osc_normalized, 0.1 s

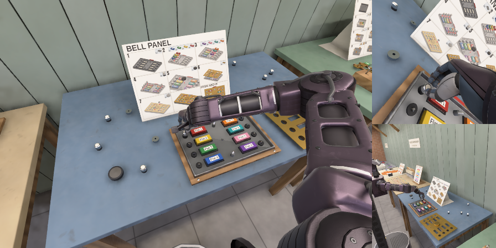R 510 -177 52, 0 -1 -100, 100 0 0, 11, tips 13 27 104, 20 51 105, 5 50 105, -8 34 55, -17 33 49. Base. Camera 123 -31 561, 61 -24 -76, -36 -93 0

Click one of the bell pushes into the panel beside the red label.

[0.000, 0.000, 0.000, 0.000, 0.000, 0.000, 0.91, 0.000, 0.000, 0.000, 0.000, 0.000, 0.000, 0.000, 0.000, 0.000, 0.000, 0.000, 0.000, 0.000, 0.000, 0.000, 0.000, 0.000, 0.000]
